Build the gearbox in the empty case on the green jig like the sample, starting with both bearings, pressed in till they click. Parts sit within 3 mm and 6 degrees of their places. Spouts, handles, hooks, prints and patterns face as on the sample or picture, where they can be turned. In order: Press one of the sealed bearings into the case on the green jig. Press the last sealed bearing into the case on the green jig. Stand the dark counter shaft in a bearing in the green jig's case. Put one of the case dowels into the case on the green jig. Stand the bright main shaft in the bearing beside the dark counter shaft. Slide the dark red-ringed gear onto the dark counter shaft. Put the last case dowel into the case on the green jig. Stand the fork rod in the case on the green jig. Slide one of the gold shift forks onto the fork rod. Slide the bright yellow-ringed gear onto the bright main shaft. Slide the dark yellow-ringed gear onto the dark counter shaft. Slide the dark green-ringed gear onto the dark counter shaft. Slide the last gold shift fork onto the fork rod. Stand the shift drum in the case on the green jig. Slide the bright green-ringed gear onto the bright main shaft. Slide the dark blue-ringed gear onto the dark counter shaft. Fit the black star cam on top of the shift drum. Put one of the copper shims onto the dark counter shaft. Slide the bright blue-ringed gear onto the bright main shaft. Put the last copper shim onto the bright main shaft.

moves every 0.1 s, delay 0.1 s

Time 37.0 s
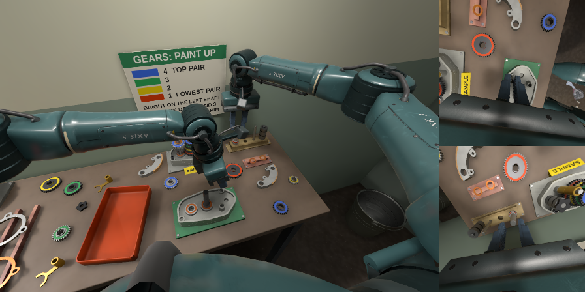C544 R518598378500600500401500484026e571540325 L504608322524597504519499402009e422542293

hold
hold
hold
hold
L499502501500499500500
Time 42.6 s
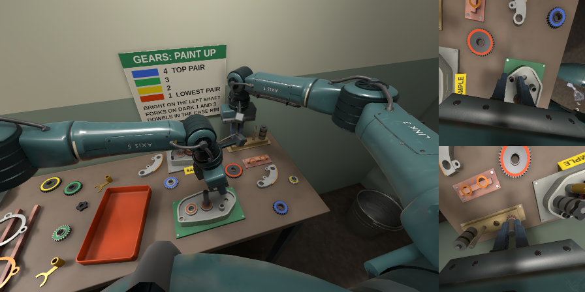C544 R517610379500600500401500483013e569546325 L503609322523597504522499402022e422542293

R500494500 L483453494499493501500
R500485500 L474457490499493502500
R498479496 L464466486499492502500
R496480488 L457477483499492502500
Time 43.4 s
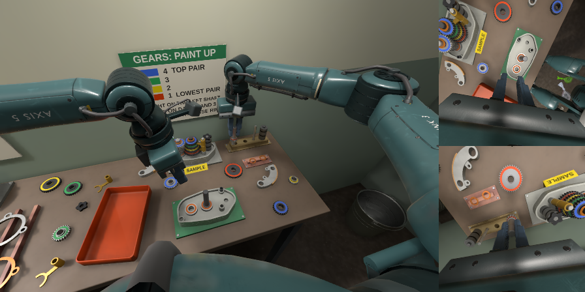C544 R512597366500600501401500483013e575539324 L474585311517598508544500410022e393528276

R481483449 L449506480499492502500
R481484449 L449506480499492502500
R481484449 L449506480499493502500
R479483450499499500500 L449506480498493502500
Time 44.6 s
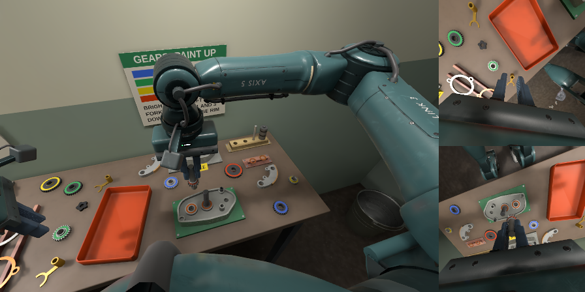C544 R484585312500600500402500483013e556534327 L407592285508599508572499431022e366537213

R496538497 L450506479499492501500
R499529499 L449506479498492501500
R500516500 L449505479498492502500
L450505479499492502500
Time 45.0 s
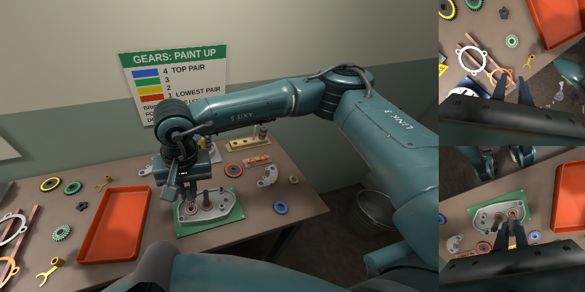C544 R482600311500600500402500483013e555541327 L385595276506600507580499440022e369539197

R500500500e500500499 L450506479499492501500e507505479
Re500499500 L449506479498492501500
L450505480498492501500e505502489
L450505479499492502500e504502492
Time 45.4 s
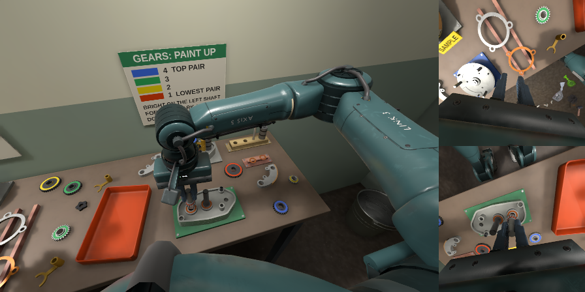C544 R482601311500600500402500483013e555541327 L363597268504600505587499450022e372540190

L450506479499492502500e502503496
L451506480498492501500e500501500
L451507480498492501500
L452508480499493501500
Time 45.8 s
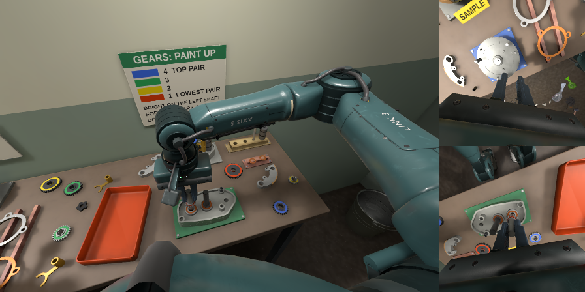C544 R482601311500600500402500483013e555541327 L341600259502600503592499461022e372540189

L453509481499493501500
L454512481498493501500
L458517483498493501500
L463522485499493501500
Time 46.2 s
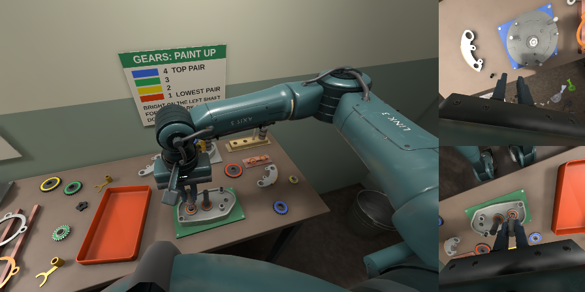C544 R482601311500600500402500483013e555541327 L321604251501600501596499471022e370539196

L472523490499494502500
L485520495499496502500
L495513498499498501500
hold
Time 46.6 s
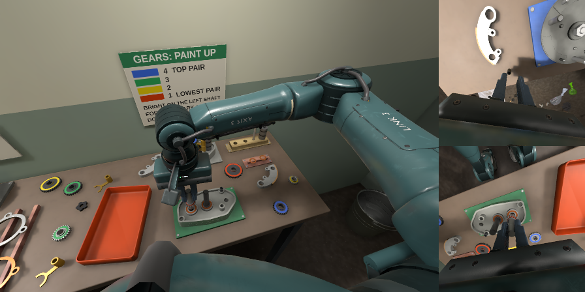C544 R482601311500600500402500483013e555541327 L311613247500600500598500479022e368540202

hold
hold
L500500501
R499501500
R498503500
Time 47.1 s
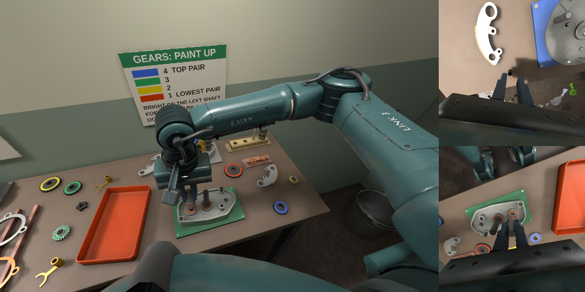C544 R482601311500600500402500483013e555541327 L311614247499600499598500479022e368540202

R499504500
R500504500
R500505500500501500500
R500505500
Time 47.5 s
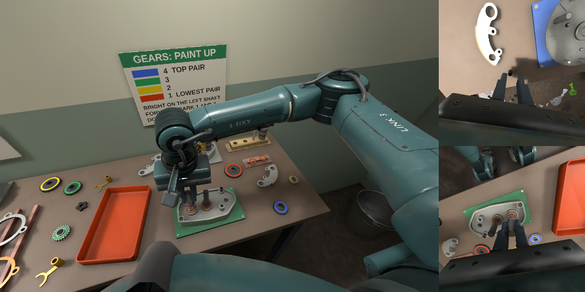C544 R482603311500600500402500483013e555542327 L311614247499600499598500479022e368540202

R500505500
R500506500
R500507500
R500508500
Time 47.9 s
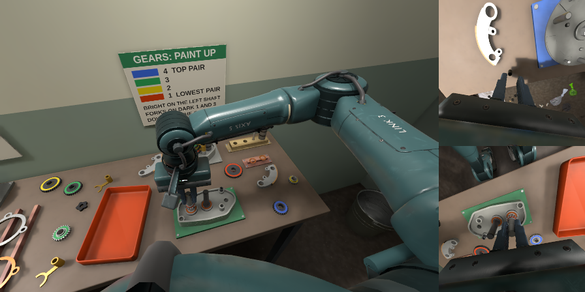C544 R482604311500600500401500484013e554543327 L311614247499600499598500479022e368540202

R500509500
R500509500
R500509500
R500509500
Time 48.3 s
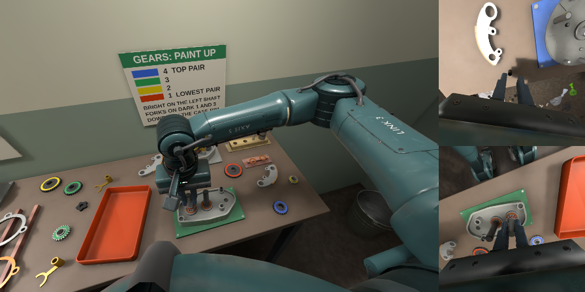C544 R482606311500600500401500484013e554544327 L311614247499600499598500479022e368540202

R500509500
R500500500
hold
hold
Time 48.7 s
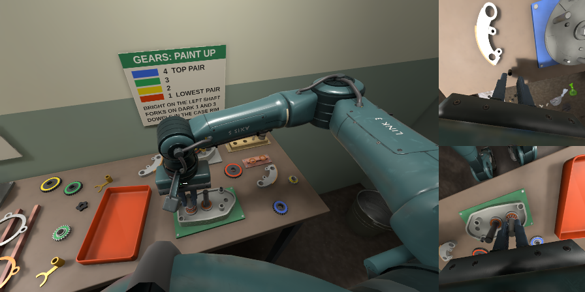C544 R482606311500600500401500483013e554544327 L311614247499600499598500479022e368540202

hold
hold
hold
R500500500500500500510
R500500500500500500508
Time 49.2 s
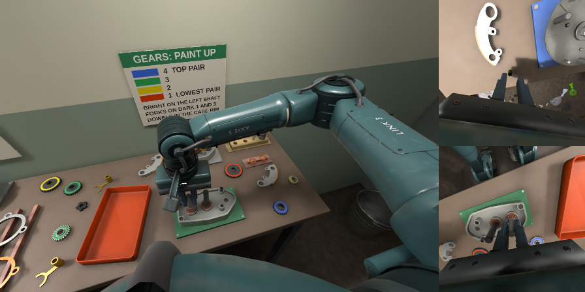C544 R482607311500600500401500484013e554544327 L311614247499600499598500479022e368540202

hold
hold
hold
R500494500
R500486500
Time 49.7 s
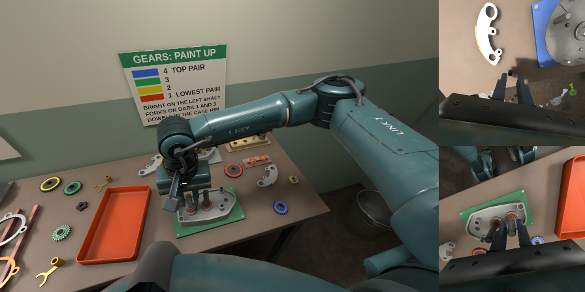C544 R482606311500600500401500483021e554543327 L311614247499600499598500479022e368540202

R501475501500502500500
R502468502500505500500
R508473509500509500500
R514484518500514500500
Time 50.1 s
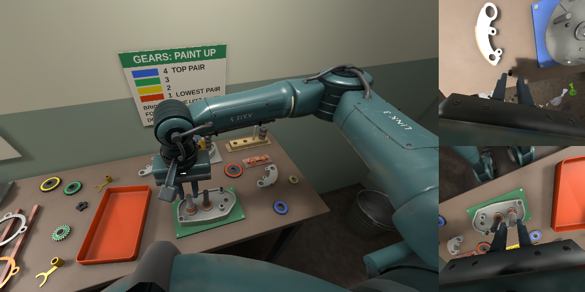C544 R482595312500600500401500488021e557538327 L311614247499600499598500479022e368540202

R519496523500516500500
R521504526500517500500
R521509526500518500500
R521512526500518500500
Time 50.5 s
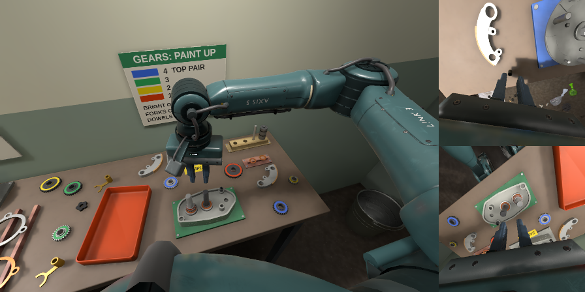C544 R491594322500600500401500513021e567538326 L311614247499600499598500479022e368540202

R520514524500517499500
R520515524501517499500
R520515524501517500500
R520516525500518500500
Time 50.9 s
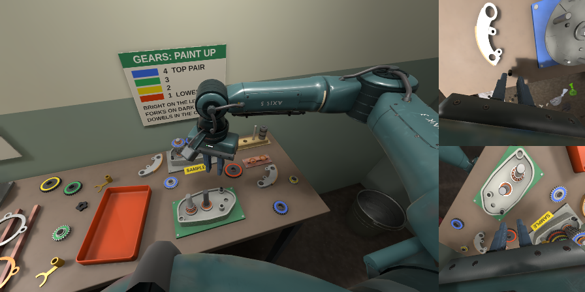C544 R500600332500600500408500538021e575541324 L311614247499600499598500479022e368540202

R519516524500518500500
R518517523500517500500
R519520523501518500500
R518521521501518500500
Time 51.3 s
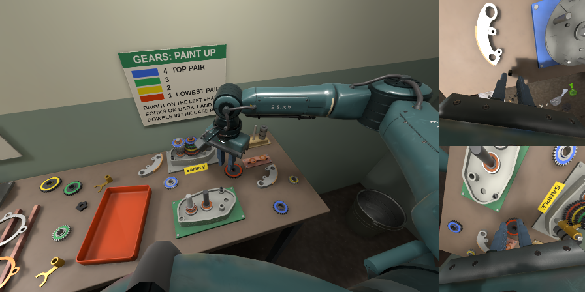C544 R508607343500600500421500562021e580545322 L311614247499600499598500479022e368540202

R513520515500515500500
R507517509500511500500
R503511505500506500500
R501504502
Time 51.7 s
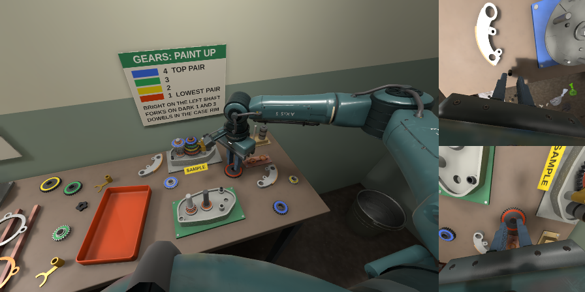C544 R513616348500600500435500576021e582548321 L311614247499600499598500479022e368540202

hold
hold
hold
R500500500500500500540
R500500500500500500540
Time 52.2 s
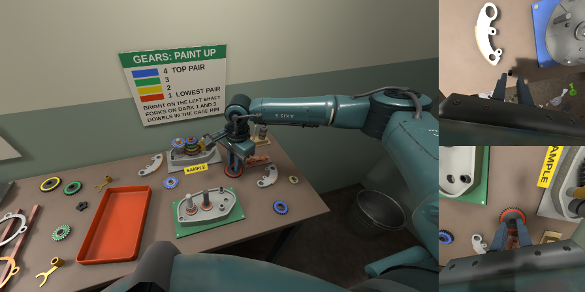C544 R513616349500600500436500577021e582548321 L311614247499600499598500479022e368540202

R500501500500500500540
R500501500500500500537
R500502500
R500502500
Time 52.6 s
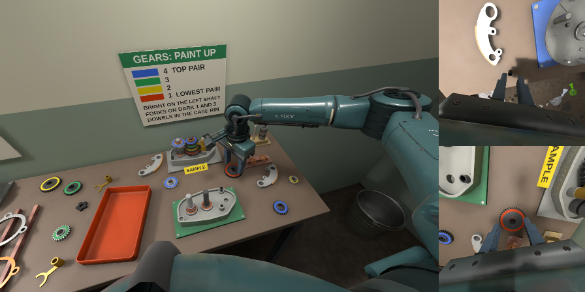C544 R513616349500600500436500577058e582548321 L311614247499600499598500479022e368540202

R500502500
R500502501
R500502501
R499503500
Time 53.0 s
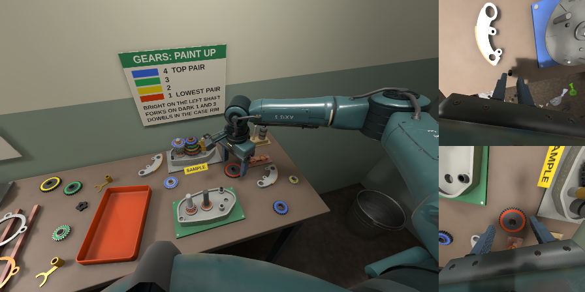C544 R514617349500600500436500577073e582549321 L311614247499600499598500479022e368540202

R499504500501501500500
R500505500
R500509500500500500500
R500512500
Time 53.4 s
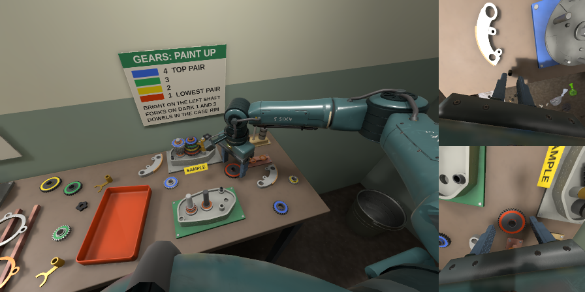C544 R513619349500600501436499577073e581550321 L311614247499600499598500479022e368540202

R500508500
hold
hold
R500500500500500500460
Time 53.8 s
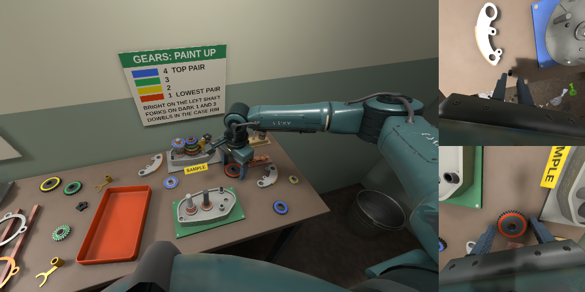C544 R513622349500600501436500577073e581551321 L311614247499600499598500479022e368540202

R500500500500500500460
R500500500500500500460
R500500500500500500460
R500499500500500500490
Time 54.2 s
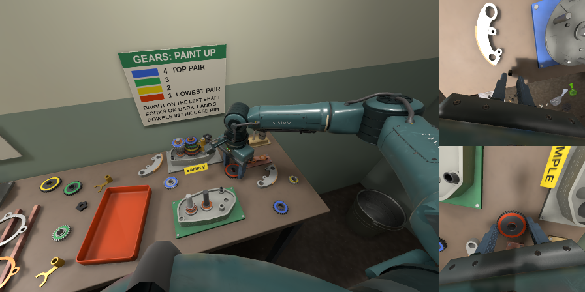C544 R513622349500600501436500577059e581551321 L311614247499600499598500479022e368540202

R500493500500500500490
R499484500500500500490e502489501
R497469497
R495457492
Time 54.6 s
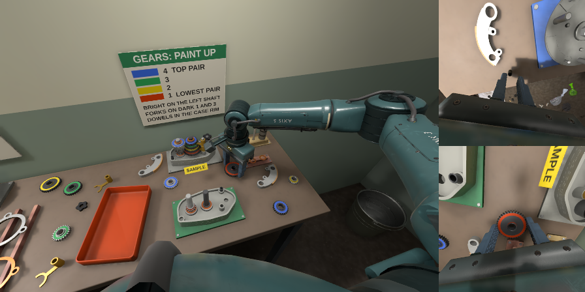C544 R513617349500600501436500577059e581547322 L311614247499600499598500479022e368540202

R491455483500501500500
R486459475
R481467468
R478475463
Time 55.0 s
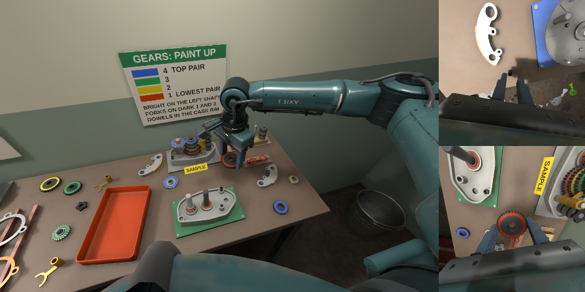C544 R508599340500600501437499578059e580540323 L311614247499600499598500479022e368540202

R476483459
R475488458500501500500
R476495459
R479500464
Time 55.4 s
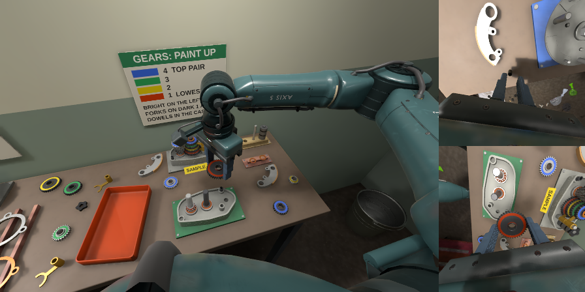C544 R497592323500600501437499578059e571537325 L311614247499600499598500479022e368540202

R486506476
R493509487
R497507494
R499502499
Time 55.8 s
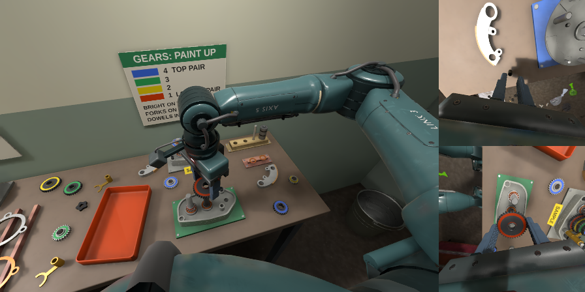C544 R492595313500600501438500578059e565539326 L311614247499600499598500479022e368540202

hold
hold
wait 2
R500500500499501500500
R500503500
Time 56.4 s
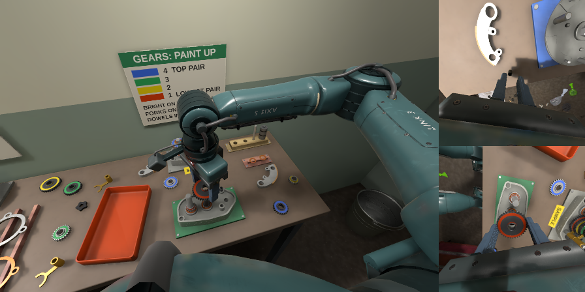C544 R492596313500600501438500578059e565539326 L311614247499600499598500479022e368540202

R500505500
R500505500
R500505500e500499500
R500505500
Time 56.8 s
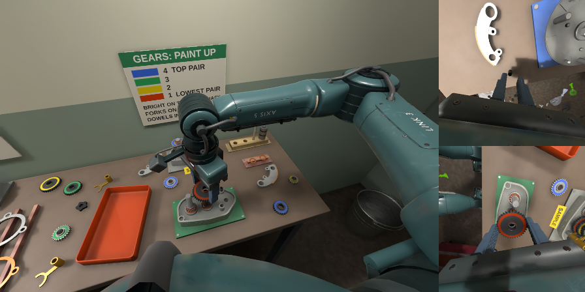C544 R492598314500600500438500579059e566540326 L311614247499600499598500479022e368540202

R500503500
hold
hold
hold
R500507500 L498507500
